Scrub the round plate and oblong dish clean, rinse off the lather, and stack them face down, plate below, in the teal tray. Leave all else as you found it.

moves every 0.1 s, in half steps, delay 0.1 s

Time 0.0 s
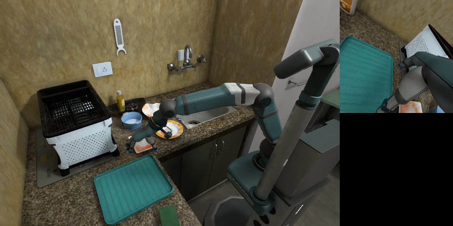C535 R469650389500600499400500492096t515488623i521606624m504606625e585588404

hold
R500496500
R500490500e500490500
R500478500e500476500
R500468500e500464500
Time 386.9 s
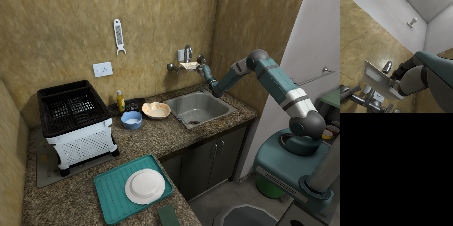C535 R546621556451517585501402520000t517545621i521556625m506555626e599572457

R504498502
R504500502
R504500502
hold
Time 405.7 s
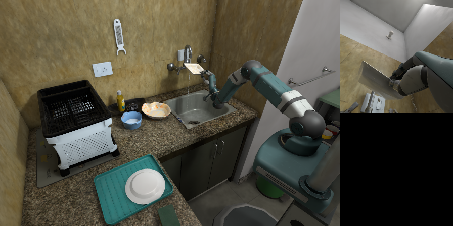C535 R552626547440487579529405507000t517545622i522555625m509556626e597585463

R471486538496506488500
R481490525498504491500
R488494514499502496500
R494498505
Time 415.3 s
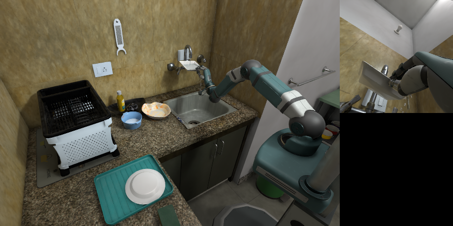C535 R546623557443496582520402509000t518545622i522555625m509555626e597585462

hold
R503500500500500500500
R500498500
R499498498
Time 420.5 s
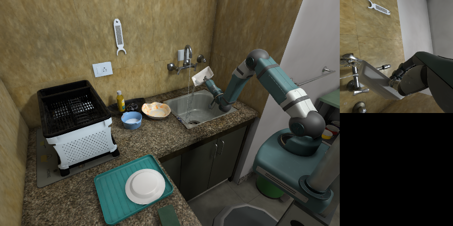C535 R560634536493504600443418499000t518545622i522555626m509556626e598570455

R503530490503512465500
R504530489503512465500
R503526490503510465500
R501522492500510464500
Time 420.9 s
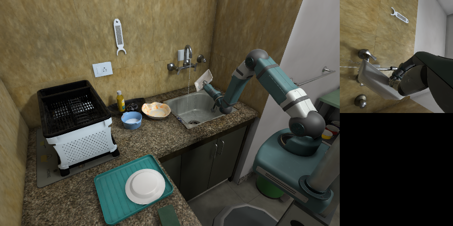C535 R561640534504502600424435504000t518545622i522555626m509556626e597570455

R498520491499508463500
R498516491499506463500
R497514492499506463500
R497512492499504463500
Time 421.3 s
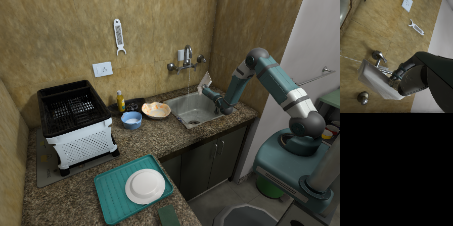C535 R561645532510500599410458509000t518545622i522555626m509556626e596568453

R495512491497502464500
R497512492497502464500
R497512492499502463500
R497512492500500462500
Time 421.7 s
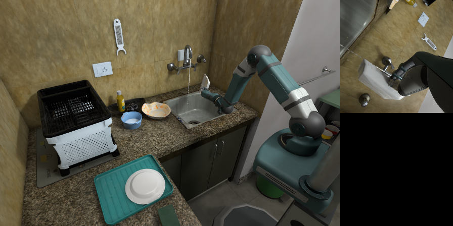C535 R560647531513499599402484512000t518545622i522555626m509555626e596564451

R498514491499498463500
R498514491500498464500
R495508491499496470500
R493506491500496477500
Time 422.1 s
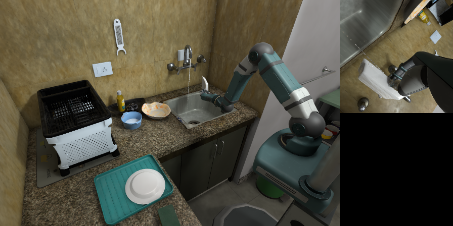C535 R560650529511495599401511512000t518545622i522555626m509555626e597561448

R493502491502496486500
R495500494503498490500
R498500497
hold
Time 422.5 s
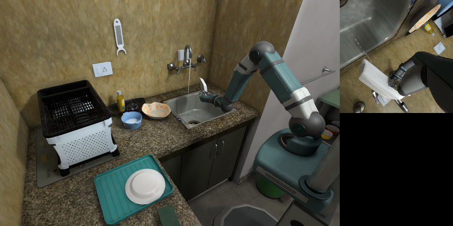C535 R558651527508493599403524510000t518545622i522555626m509555626e596560447

R500500500500500500500
hold
R499498498502500499500
R490498487504496492500
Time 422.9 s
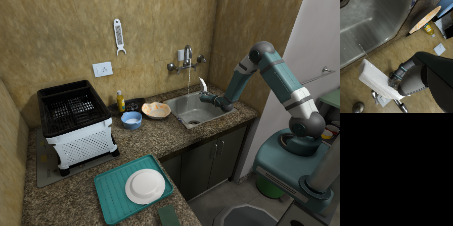C535 R558651527508493599403524509000t518545622i522555626m509555626e596560447

R476496473506492485500
R457490452508486478500
R441486435510480474500
R433484428513478474500
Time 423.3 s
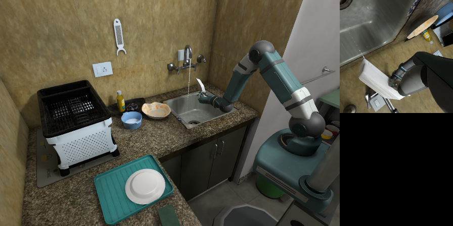C535 R553650522501489599406534505000t518545622i522555626m509555626e594558444

R432484426516476475500
R435482427516476475500
R438484424516476475500
R441484422516476475500
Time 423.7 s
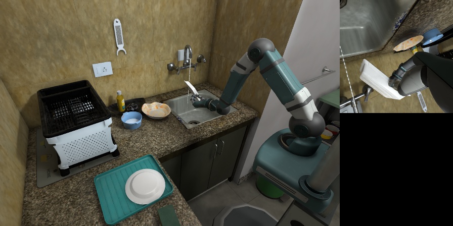C535 R538646506482481596414551494000t518545622i522555626m509555626e589554436

R442484421517476476500
R447482420518476478500
R451482419518476478500
R453482418520476480500
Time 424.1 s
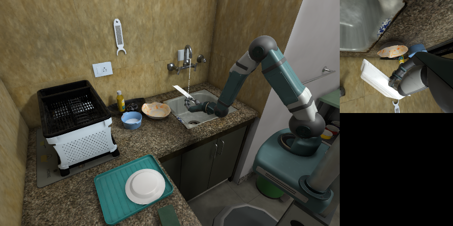C535 R526643489462474589426566487000t518545622i522555625m509555626e586550427

R454484416520474480500
R453488412520474480500
R454492409519474482500
R454496403518472484500
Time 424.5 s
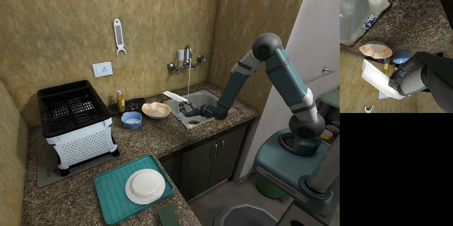C535 R515639472442470576440579485000t518545622i522555625m509555626e585546418

R456502399515472483500
R459506397512472486500
R461506396511472489500
R465508395513472487500
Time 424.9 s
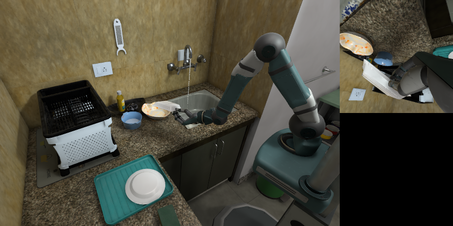C535 R506639451425471560453587484000t518545622i522555625m509555626e583544410

R470510394513472487500
R474510393513472487500
R478512395511472489500
R476514399510474487500
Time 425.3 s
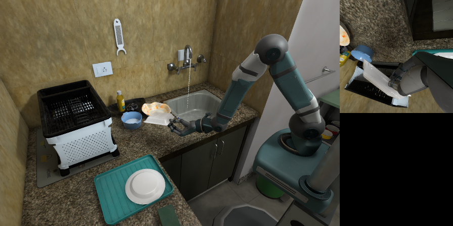C535 R499642428412474541465592484000t518544622i522555625m509555626e581544401

R474518403507474487500
R473520407507476487500m496485492
R472522413507478487500
R470524414504478486500
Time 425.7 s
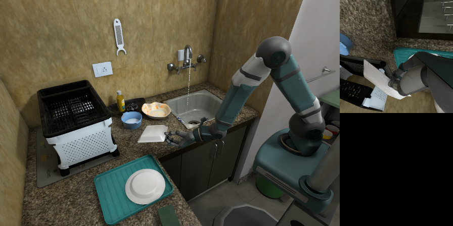C535 R493646407405480523477596484000t518544622i522555625m509555626e579544394

R470524414504480486500
R470524414506480485500
R472526415506480485500
R472526415506480485500
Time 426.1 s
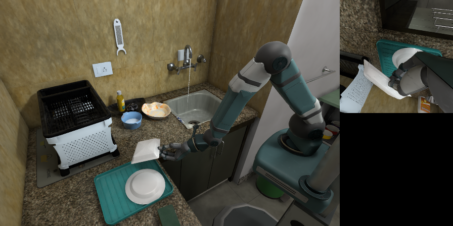C535 R487651389401490508489598486000t518544622i522555625m509555626e577546387

R472522420506482488500
R482514448504488492500
hold
hold
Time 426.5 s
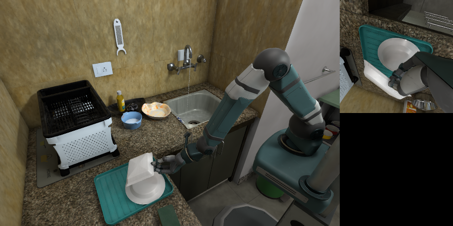C535 R481656374400499496499599489000t518544622i522555625m509555626e574549381

hold
R505520496501500494500
R508540494502498486500
R507546492502498486500
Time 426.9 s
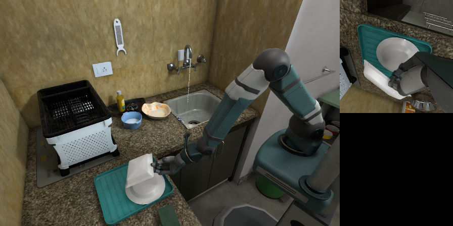C535 R481658374400501495501599489000t518544622i522555625m509555626e573550381

R503540495501498489500
R503532498
R502522499
R503514500t502534480m496486493
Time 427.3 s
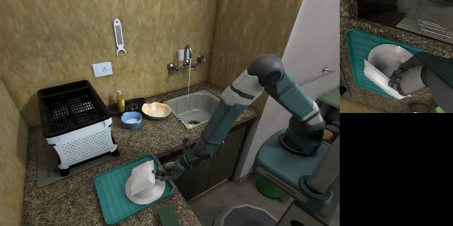C535 R482667372401509494510599490000t518544622i522555625m509555626e570553380

hold
hold
hold
hold
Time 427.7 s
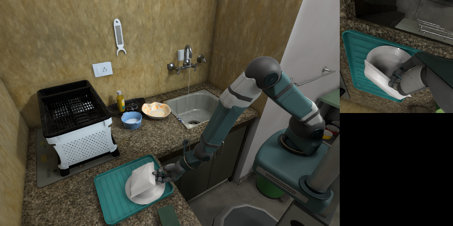C535 R483669372401509494509599490000t518545622i522555626m507555626e568555380

R500500500500500497500
R504506502501500492500t501528484i498476488m498488494
R507514502502500483500t499522489i498481491m498490495
R510518503503500478500t499517492i499484493m499492496
